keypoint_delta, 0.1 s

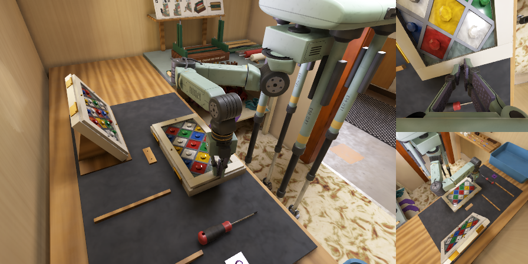R 81 552 508, 0 100 0, 98 0 19, 7. Base. Camera 622, 2 61 79, 100 -3 0

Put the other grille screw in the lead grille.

R500498500507500502493500499 B500500500
